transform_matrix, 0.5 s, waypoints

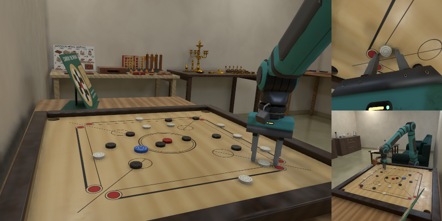R 615 -267 14, 0 0 -100, 68 73 0, 45. Base. Camera 107 215 289, 91 -34 -23, -33 -94 5
matrix: -0.733 0.680 -0.004 0.615 0.680 0.733 0.005 -0.267 0.006 0.001 -1.000 0.014; gripper: 0.045
base: 0.000 0.000 0.000

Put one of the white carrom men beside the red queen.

matrix: -0.732 0.681 -0.005 0.616 0.681 0.732 -0.001 -0.266 0.003 -0.004 -1.000 0.016; gripper: 0.027
base: 0.000 0.000 0.001
